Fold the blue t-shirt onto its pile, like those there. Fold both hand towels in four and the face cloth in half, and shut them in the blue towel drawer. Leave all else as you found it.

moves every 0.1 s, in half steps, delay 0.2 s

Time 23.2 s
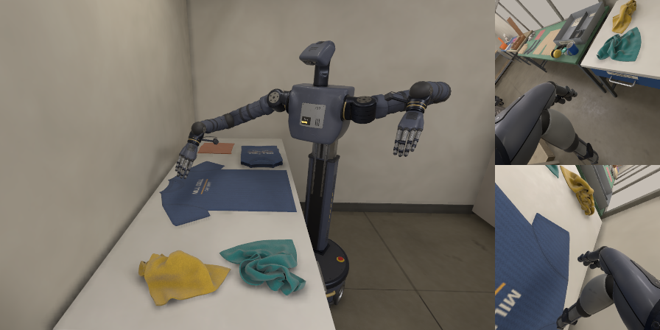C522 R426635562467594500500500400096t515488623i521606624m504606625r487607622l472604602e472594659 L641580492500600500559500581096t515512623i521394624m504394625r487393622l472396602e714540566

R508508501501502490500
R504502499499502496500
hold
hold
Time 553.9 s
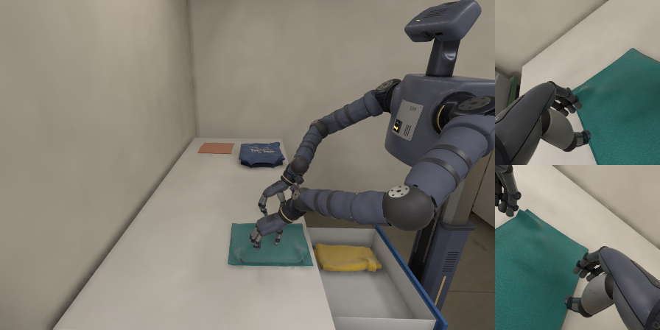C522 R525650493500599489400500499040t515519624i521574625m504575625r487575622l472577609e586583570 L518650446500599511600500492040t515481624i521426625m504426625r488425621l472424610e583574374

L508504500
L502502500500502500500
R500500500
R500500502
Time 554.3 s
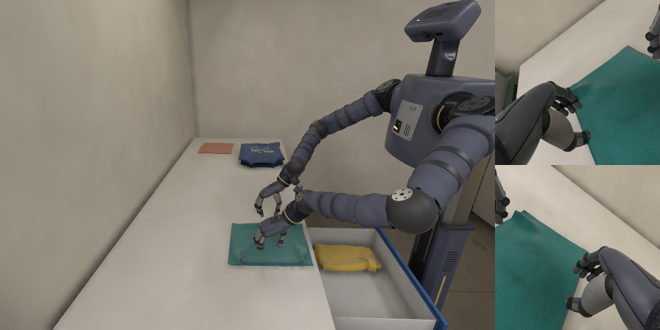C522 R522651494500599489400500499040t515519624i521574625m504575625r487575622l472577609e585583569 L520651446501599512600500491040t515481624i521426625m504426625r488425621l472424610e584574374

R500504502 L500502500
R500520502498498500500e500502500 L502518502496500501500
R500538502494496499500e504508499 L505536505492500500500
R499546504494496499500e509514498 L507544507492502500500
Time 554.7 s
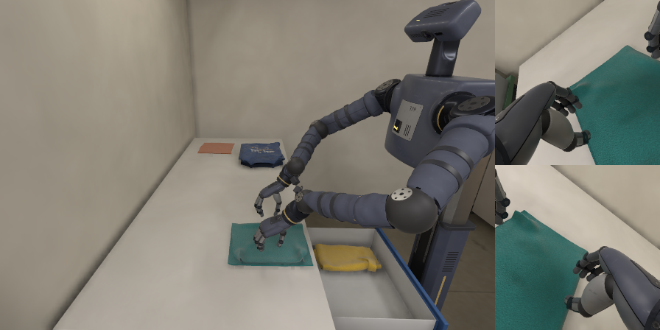C522 R522652494500599488400500499040t515519624i521574625m504575625r487575622l472577609e585583569 L520652446501599511600500491040t515481624i521426625m504426625r488425621l472424610e584575374

R499546504494496501500e509516494 L505544507492502500500
R500538502496496501500 L503538505
R500530500 L502528500
R500516498 L502516498
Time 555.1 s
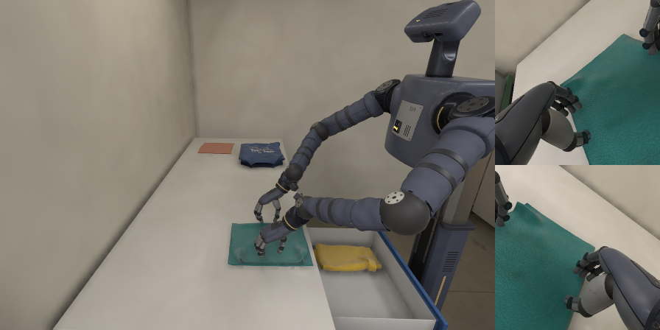C522 R522661494501599484400500496040t515519624i521574625m504575625r487575622l472577609e587586567 L521661448501600505599500490040t515481624i521426625m504426625r488425621l472424610e583580379

hold
hold
hold
R502502500 L500502500
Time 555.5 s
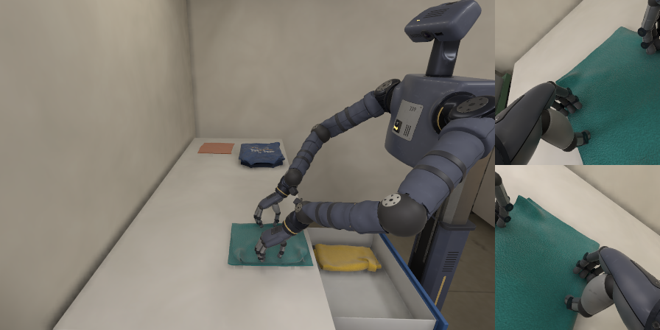C522 R522664494501599484400500495040t515519624i521574625m504574625r487575622l472577609e587587567 L521664447501600505599500490040t515481624i521426625m504426625r488425621l472424610e584581380

R500504500 L500506500
R500506500 L500508500
R500508498 L500508500
R500508498 L500508502
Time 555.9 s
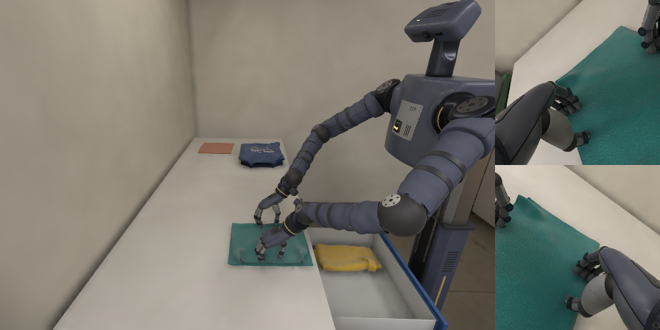C522 R522665494501599484400500495040t515519624i521574625m504574625r487575622l472577609e587588566 L521665447501600505599500490040t515481624i521426625m504426625r488425621l472424610e584581380

R500510498 L500510502
hold
L502508500
Rm500501501 Lm500499501
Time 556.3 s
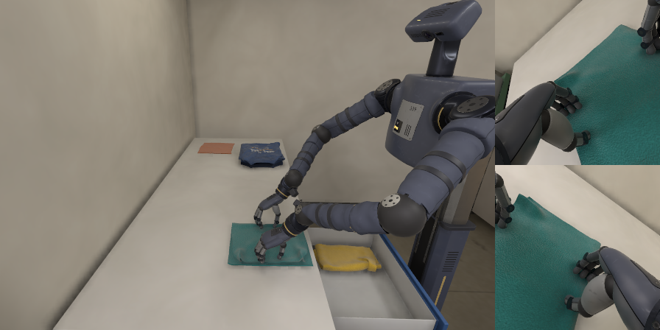C522 R522666494500599484400499495040t515519624i521574625m504574625r487574621l472577609e587588566 L521666448500600505599500490040t515481624i521426625m504426625r488425621l472424610e584582381

Rt500500501i500500501 Li499499501
Lt500499500
hold
Ri500501500r500501500 Li500499500
Rm500501502 Lm501499501
Lt501500500
Rt500507500i500494500m500496501r500495500l500495500 L500508500t501495500i500506500m500505500r500504500l500504500
Rm500495500r500495500
Ri500494500m500494500r500495500l500495500 Lt500495500i500506500m500505500r500504500l500504500
Rt500507499i500494500m500495500r500495500l500495500 Lt500495500i500507500m500505500r500504500l500505500
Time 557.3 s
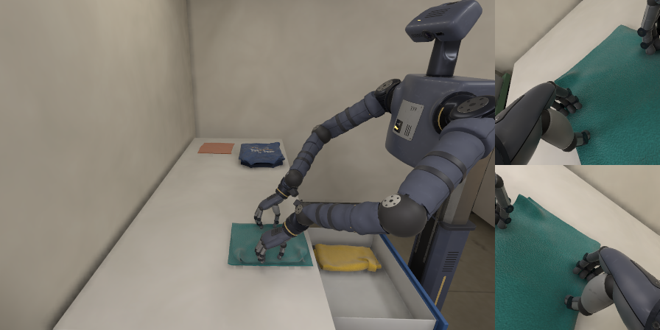C522 R522665494500599484400499495038t515520625i521573626m504573626r487574621l472576609e587588566 L521666448500600505599501490039t515480624i521427626m504427625r488426621l472424610e584582381

Rt500507499i500494499m500495500r500495500l500495500 Lt500495500i500507499m500505500r500504501
Ri500493499m500495500r500495500l500495500 Lt500495500i500507499m500505500r500504501l500505500
Rt500505500i500494500m500495500r500495500l500495500 Lt500495499i500507499m500505500r500504500l500506500
R502510502m500496500r500495500l500495500 L502510500t500494500i500505500m500505500r500506500l500506500
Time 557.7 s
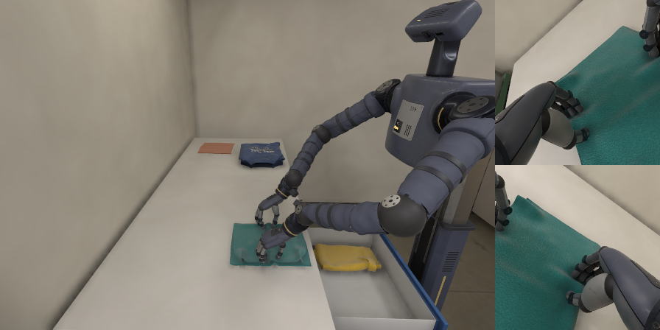C522 R522665494500599484400499495022t515529624i521564625m504566625r487567622l472568609e587588566 L521666448500600505599500490026t515475625i521435626m504434625r488432622l472431610e584582381

Rt499504500i500495500m500496500r500495500l501494500 Li500505500m500505500r500506500l500506500
Rt499505500i500494500m500496501r500495500l501494500 L502510498t500495500i500505500m500505500r500505500l500506500
Rt499506500i500494500m500496501r500495500l500494500 Lt500493500i500506500m500505500r500506500l500506500
Rt499507499i500493499m500496500r500495500l500495500 Lt499493499i500507499m500505500r500506500l500506500
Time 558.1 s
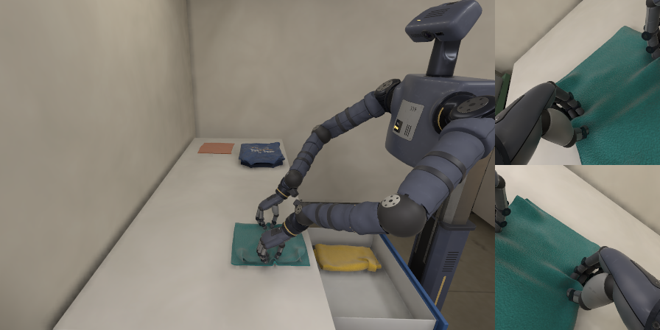C522 R522666494500599484400499495013t516532625i521559626m504561625r487561622l472562609e587588566 L521665448500600505599500490018t515472625i521440626m504438625r488439622l472438610e584582381

Rt499508499i500492499m500495500r500494500l500495500 Lt499493499i500507499m500505500r500506500l500506500
Rt499504499i500492499m500495500r500494500l500494500 Lt499493499i500507499m500505500r500506500l500506500
Ri500492498m499500500r500494500l500494500 Lt499498499m500505500r500506499l500506499
R501510504t500515496i499492497m500497499r500494500 Lm500505500r500506499
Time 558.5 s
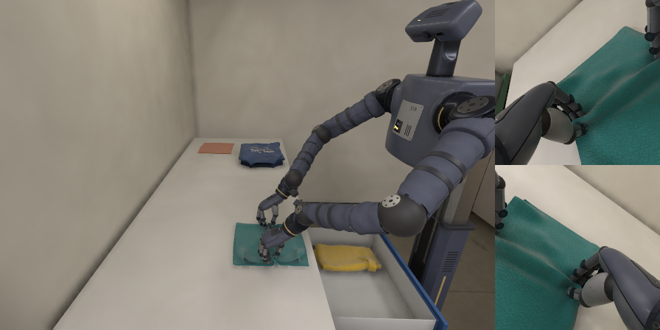C522 R522665493500599484400499495007t516533626i522554627m504557625r487555622l472555609e587588566 L521666448500600505599500490008t516468625i521445626m504444625r487445622l472446610e584582381

Rt503533487i498485493m500493496 Li500502499m500506500r500505500
Rt505547475i497477488m501488495 Lt499495499i500503499m500501500r500503500
Rt506549471i496475486m501488494l500499500 Lt501478494i499511496m500504498
Rm501490495 L502512498t504463484i498520491m501508495
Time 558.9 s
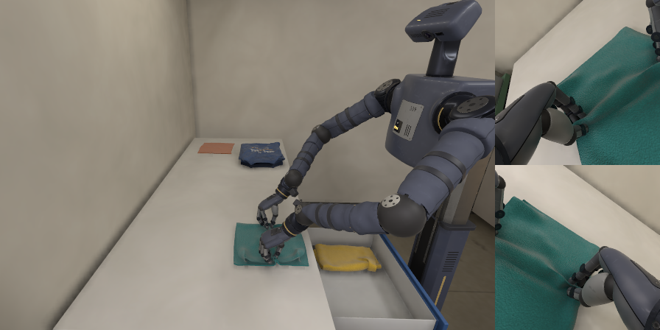C522 R522665494501599484400500495002t516535626i523550625m504554624r487548622l472550609e587588566 L521665448500600506599501490007t516470625i521448626m504448626r487452622l472451609e584582381

Ri496473486 Lt506453474i497526486m501512493
Lt506454473i497527486m501513493
L500510498
Rt506547472i496472485m500489495 Lt506454474
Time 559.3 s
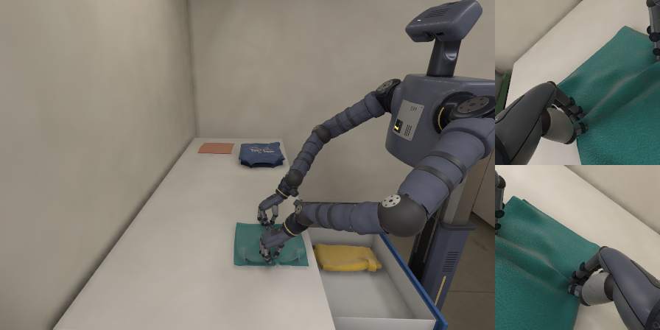C522 R522665494501599484400500495000t516537625i522552626m505554624r487548622l472549609e587588566 L521666448500600505599500490003t516466625i521449626m504448625r487453622l472451609e584582381

Li497527486m503512494
Li497528485
Lt506453473m504513494
R500510502m500488495
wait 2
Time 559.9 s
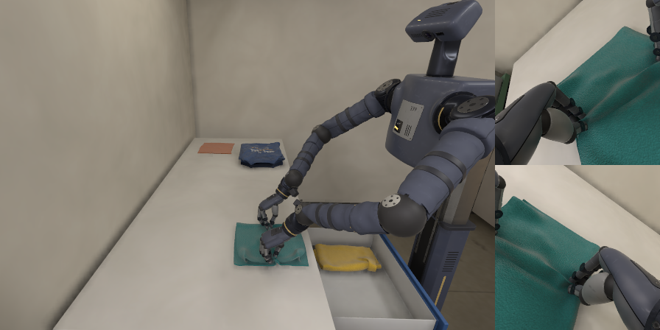C522 R522665494501599483400500495000t516537625i522552626m504554624r487548622l472549609e587588566 L521666448500600506599500489002t516466625i521449626m501450625r487453622l472451609e584582381

Rt506548472
hold
R499508504
Rt506548471
R499510504i496471484
hold
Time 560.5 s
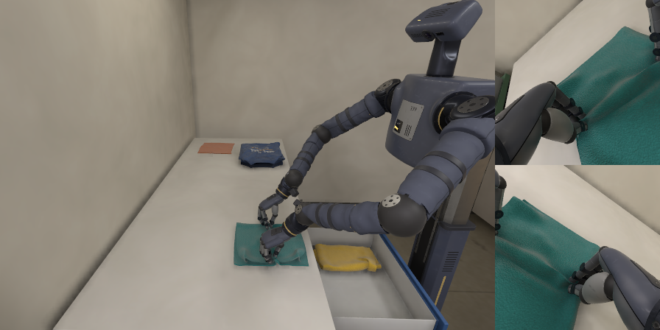C522 R522665493501599484400500495000t516538625i522553626m502553625r487548622l472549609e587588566 L521666448500600506599500489002t516466625i521449626m501450625r487453622l472451609e584582381

hold
Rm503488494
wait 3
R499506504 L501506496
R499498504 L501500496
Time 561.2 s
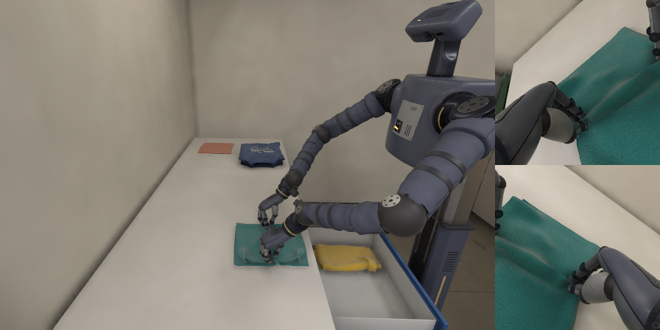C522 R522665494501599484400500495000t517538625i522553626m506553625r487548622l472549609e587588566 L521666448500600505599500489002t516466625i521449626m502450625r487453622l472451609e584582381

R499490504502502498500 L501492496
R499484504 L501482496
R500474502 L500474498
R500468502 L500466498
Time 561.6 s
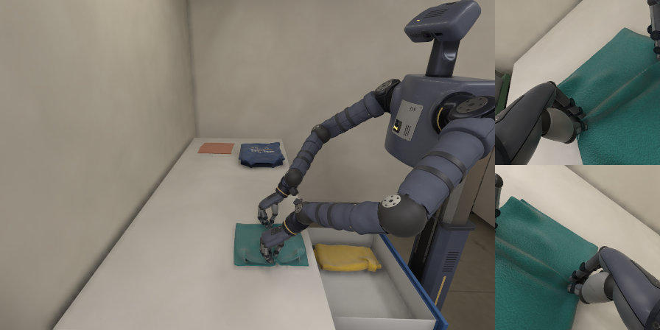C522 R522663494501599484400501496000t517538625i522553626m506554625r487548622l472549609e587587567 L521664447501600505599500490002t516466625i521449626m502450625r487453622l472451609e584581379

R500462502 L498460500
R498456502 L498456500
R498448500 L500452498
R500444500e489470516 L500444498e489468485
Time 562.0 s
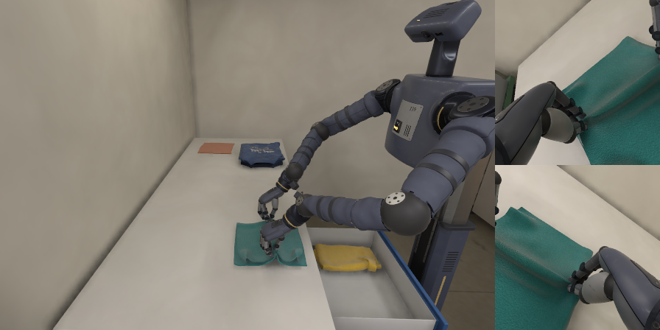C522 R522655494501599484400500496000t517539625i522553626m506554625r487548622l472549609e586584569 L521655447501600505599500490001t516466625i521449626m502450625r487453622l472451609e583577377

R502438502 L500436500
R502436500 L498434500
R502436500 L498438500
R500440500 L498442500
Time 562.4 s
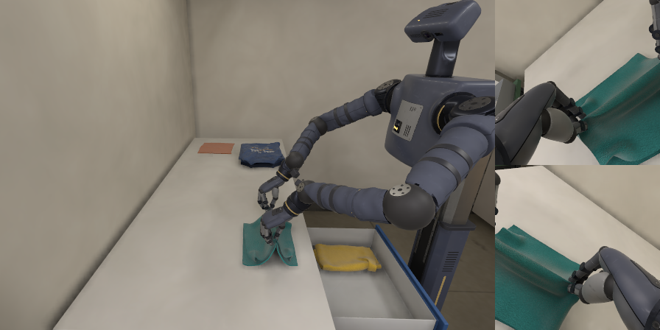C522 R522644494501599484400500496000t517539625i522553626m506554625r487548622l472549609e585580572 L521644447500600505599500490001t516466625i521449626m502450625r487453622l472451609e582572374

R500444498 L500444498
R501448496 L500448498e494470491
R501454496e487474504 L498452498
R499458496 L498458498
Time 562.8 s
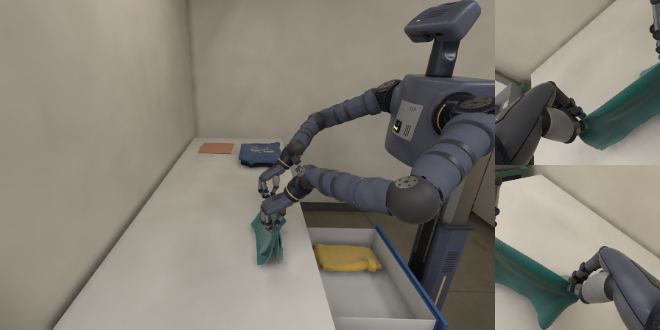C522 R522631494501599484400500496000t517539625i522553626m506554625r487548622l472549609e583575574 L521631447500600505599500490001t516466625i521449626m502450625r487453622l472451609e582567371

R500462498 L500464498
R500468498 L500470498
R500482498 L500480498
hold
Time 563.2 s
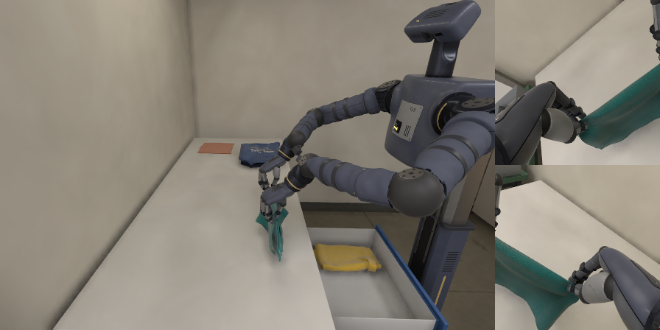C522 R522623493501599485400500496000t517539625i522553626m506554625r487548622l472549609e581570575 L521623447501600505599500490001t516466625i521449626m502450625r487453622l472451609e581562369

hold
R500500500
hold
L500500500
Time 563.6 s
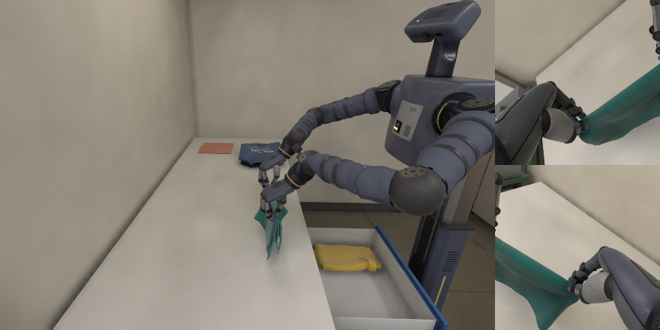C522 R522621493501599484400501496000t517539625i522553626m506554625r487548622l472549609e581570575 L521621446501600505599500490001t516466625i521449626m502450625r487453622l472451609e581561369

hold
L500500500
hold
hold
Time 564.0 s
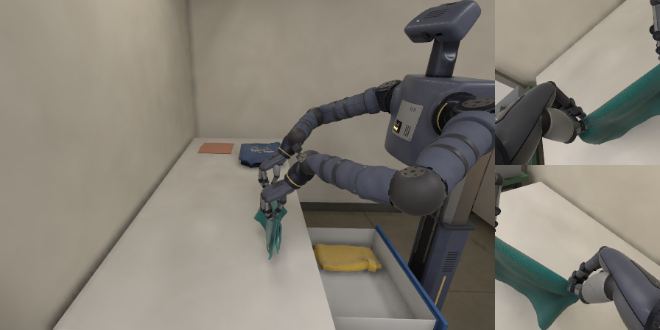C522 R522621493501599484400501496000t517539625i522553626m506554625r487548622l472549609e581570575 L521621446501600505599500490001t516466625i521449626m502450625r487453622l472451609e581561369

hold
hold
hold
hold
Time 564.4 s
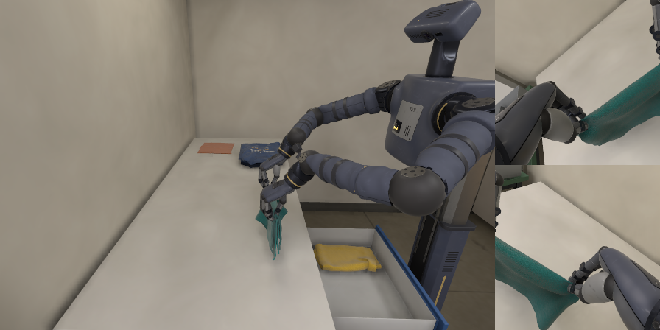C522 R522621493501599484400501496000t517539625i522553626m506554625r487548622l472549609e581570575 L521621446501600505599500490001t516466625i521449626m502450625r487453622l472451609e581561369

hold
hold
hold
hold
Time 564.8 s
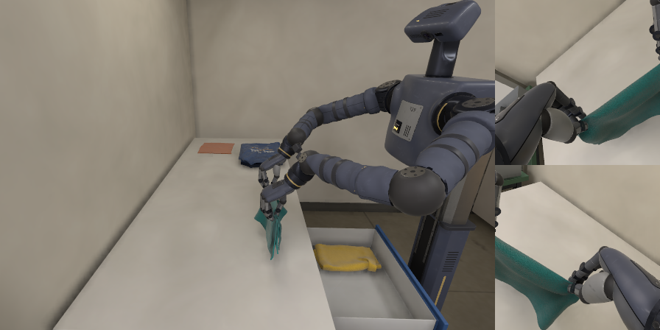C522 R522621493501599484400501496000t517539625i522553626m506554625r487548622l472549609e581570575 L521621446501600505599500490001t516466625i521449626m502450625r487453622l472451609e581561369

hold
hold
hold
hold
